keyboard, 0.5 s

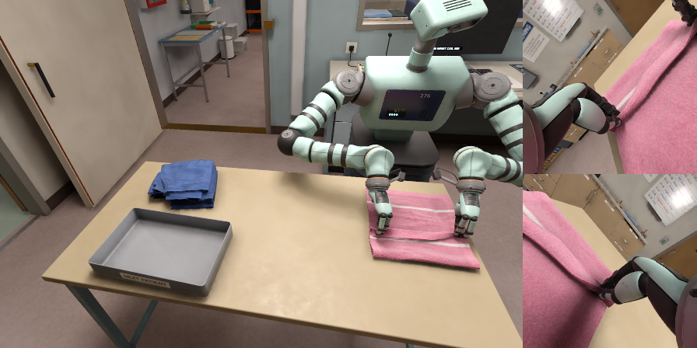R 309 625 544, -3 98 -20, -12 -20 -97, 0, tips 12 31 105, 18 43 106, 3 45 106. L 516 624 524, -6 98 -19, 25 20 95, 0, tips 13 -30 104, 18 -42 105, 3 -43 106. Base. Camera 653, -3 60 80, 100 5 0

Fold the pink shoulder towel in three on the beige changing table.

R> w2 thumb -2 -6 7 index 0 5 5 middle 0 4 3 L> w1 i1 x1 thumb -2 6 7 index 1 -6 5 middle 0 -4 2
